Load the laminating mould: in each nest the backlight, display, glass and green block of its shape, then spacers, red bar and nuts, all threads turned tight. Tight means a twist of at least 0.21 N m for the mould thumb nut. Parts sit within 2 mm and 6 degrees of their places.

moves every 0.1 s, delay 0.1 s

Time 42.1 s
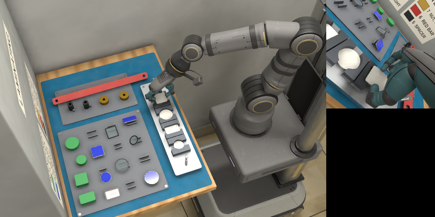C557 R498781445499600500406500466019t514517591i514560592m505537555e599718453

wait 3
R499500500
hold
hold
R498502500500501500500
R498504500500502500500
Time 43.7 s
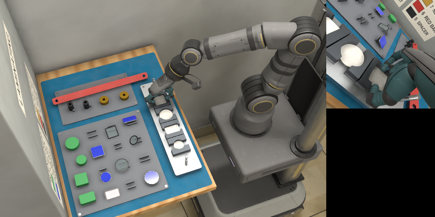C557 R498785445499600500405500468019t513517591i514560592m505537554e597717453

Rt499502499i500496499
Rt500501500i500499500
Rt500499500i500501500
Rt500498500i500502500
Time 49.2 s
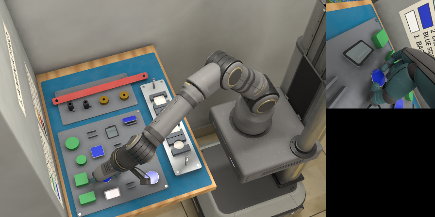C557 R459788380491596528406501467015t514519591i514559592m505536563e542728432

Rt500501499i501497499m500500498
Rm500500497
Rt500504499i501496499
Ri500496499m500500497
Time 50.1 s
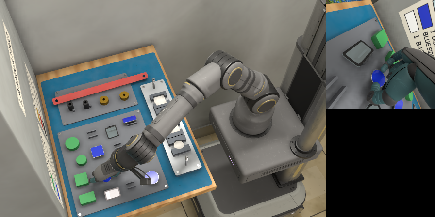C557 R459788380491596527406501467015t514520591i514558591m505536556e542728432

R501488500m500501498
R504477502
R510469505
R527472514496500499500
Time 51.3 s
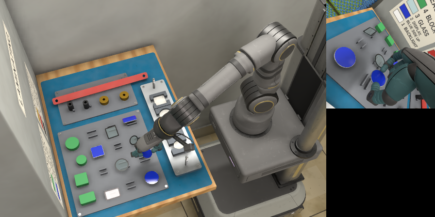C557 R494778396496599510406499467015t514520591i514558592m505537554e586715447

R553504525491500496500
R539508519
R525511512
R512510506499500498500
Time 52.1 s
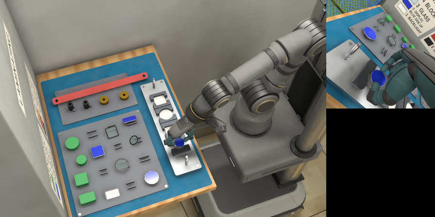C557 R513781404500600500406500467015t514520591i514558592m505537554e603719454

hold
hold
R498500500
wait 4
R500501500
R500503499
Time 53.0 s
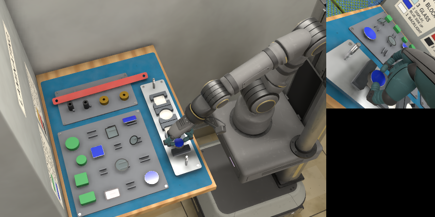C557 R513781404500600500406500467015t514520591i514558592m505537554e603719454

R500506499
R500508500
R499508500
R499507501
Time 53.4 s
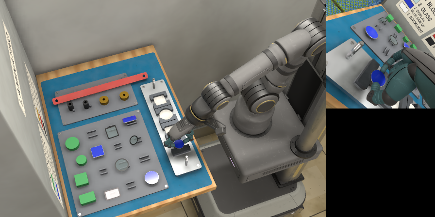C557 R513783404500600500406500467015t514520591i514558592m505537554e602719454

hold
hold
hold
Ri501496499
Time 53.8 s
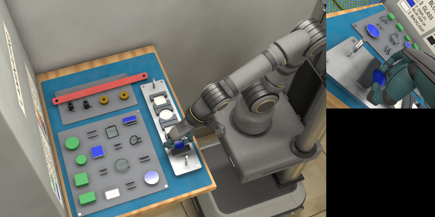C557 R513785404500600500406500467015t514520591i514558592m505537554e602719454

Rt500501500i500499500
Rt500499500i500501500
Rt500498500
Rt500497500i500502500
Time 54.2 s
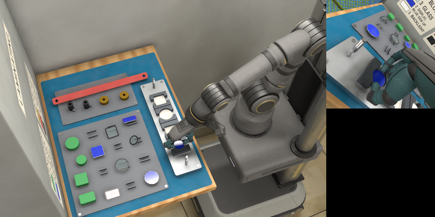C557 R513785404500600500406500467016t514519591i514558592m505537554e602719454

Ri500503500m500499503
Rm500500505
Rm500499506
Rm500500505
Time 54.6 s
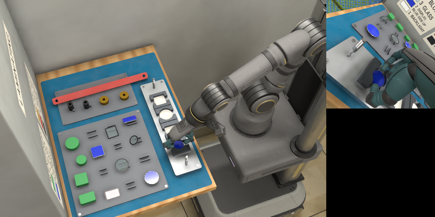C557 R513785404500600500406500467019t514517591i514561592m505537559e602719454

hold
Rm500500502
hold
R499499500
R499493500
R497488502499500500500
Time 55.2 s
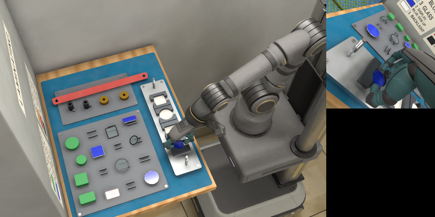C557 R513784404500600500406500467019t514517591i514561592m505536562e602719454

R488484509497500499500
R476485517493500498500t499498500i499503500
R462489527488501496500t497493500i499508499
R452494534484501494500
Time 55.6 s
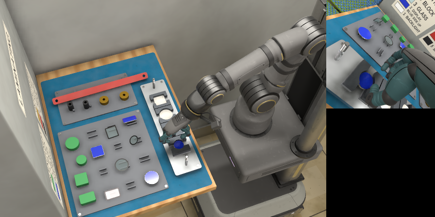C557 R507779408502600494406500467023t513515591i513565592m505536562e599718456

R445498540482501493500t499495500
R442500542482502494500t501498500
R442502543482502494500
R443502543482502494500
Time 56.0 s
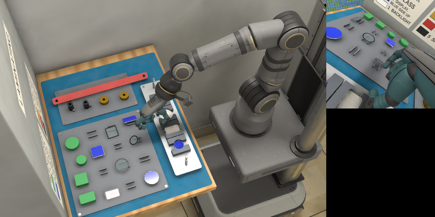C557 R489779420511596473405502468030t512510591i513569591m505536562e583715455

R449505538484502496500
R457509530487501497500
R472514518492501499500
R485517508
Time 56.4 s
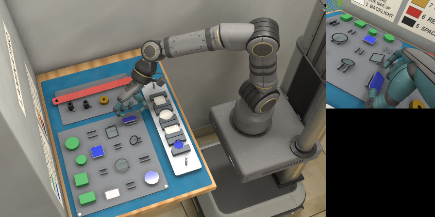C557 R475781430515590459405502469030t513510591i513569591m505536562e565716448

R495513502
hold
hold
hold
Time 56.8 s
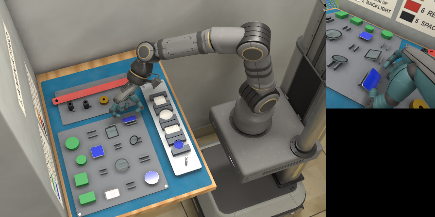C557 R473785431515589458405501469030t513510591i513569591m505536562e562716447

hold
R500503498499500500500
R501506496499500499500
R501509495
R502509496
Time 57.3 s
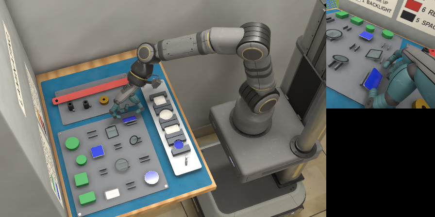C557 R474786430515589457405502469030t513510591i513569591m505536562e562716447

R501507497
R501504498
R500502499
hold
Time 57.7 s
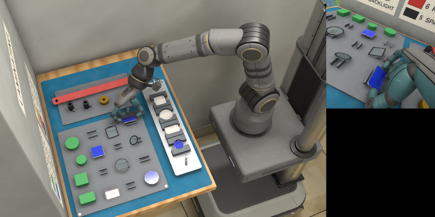C557 R474788429516589457405502469030t513510591i513569591m505536562e562716447

hold
Rt500503500i500497501
Rt501505500i500495501
hold
Rt500504500
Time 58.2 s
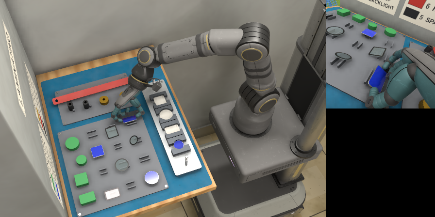C557 R474788429516589457405502469025t513513591i513566592m505536562e562716447

Rt500502499i500498499
Rt500503499i501497498m500500497
hold
Rt500503500i500496500
Ri500496500m500500497
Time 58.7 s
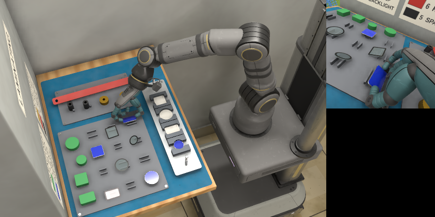C557 R474788429516589457405502469024t513514590i514565591m505536560e562716447

hold
Rm500500497
hold
hold
R499495500m500501498
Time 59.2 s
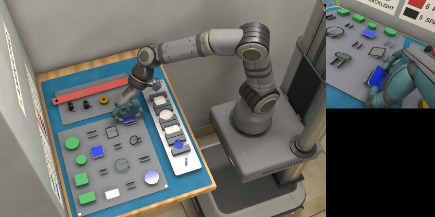C557 R474788429516589457405502469024t513514591i513565591m505537556e562716447

R500489500
R504478499
R510471497501500501500
R521474493506500502500
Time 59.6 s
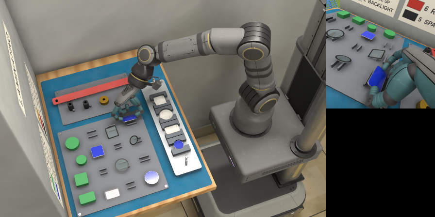C557 R475784429516589457405502469024t513514591i513565591m505537554e565715448

R532482488513499504500
R543490484518498506500
R551495481521498508500
R553497480522498509500
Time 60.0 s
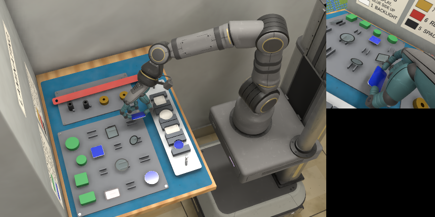C557 R485778425512595470405502469024t513514591i513565591m505538554e582715456

R552499480522498509500
R544501483520499507500
R536504487517499506500
R526508491
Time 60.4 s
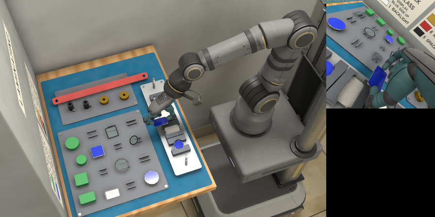C557 R502778419502600493406500467024t513514591i513565591m505538554e599718459

R517511495
R509509497
hold
hold
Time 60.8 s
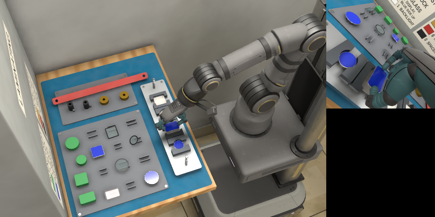C557 R508781418500600499406499467024t513514591i513565591m505538554e603720459

hold
hold
R499502501
R499504500
R499507500500499500500
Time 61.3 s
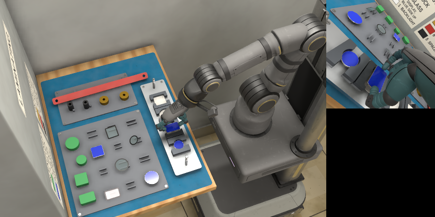C557 R508782418500600499406500467024t513514591i513565591m505538554e603720459

R500509500
R500509500
R499507500
R499504500
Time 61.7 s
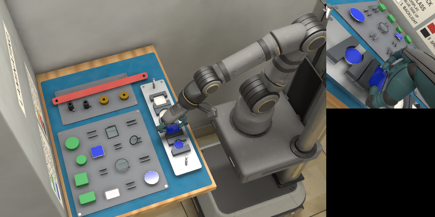C557 R508784418500600499406500466024t513514591i513565591m505538554e602719458

hold
hold
hold
Rt500502500i500498500
Rt500499500i500499500
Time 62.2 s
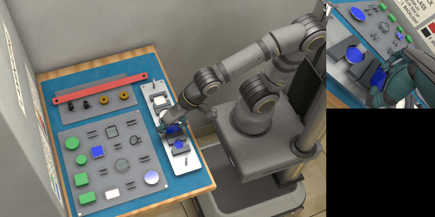C557 R508785418500600499406500466024t513514591i513565592m505538554e602719458

Ri500501500
Rt499498500i500502500
Rt499497500i499503500
hold
Ri500502500m500500502
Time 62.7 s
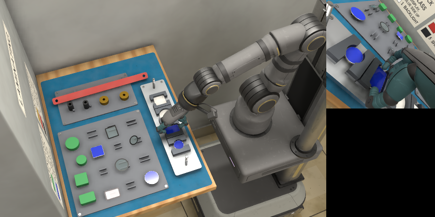C557 R508785418500600499406500466028t512512591i513567592m505538554e602719458

Rt501500500m500499504
Rt501500500m500500505
Rm500500505
Rm500500504
